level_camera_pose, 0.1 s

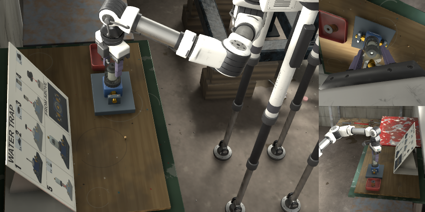R -58 1192 1160, 1 100 1, 65 0 -76, 50. Base. Camera 1338, 6 76 65, 100 -7 0
R485798540501600501565500424050 B500500500

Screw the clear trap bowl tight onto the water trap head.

R486798540500600500545500411037
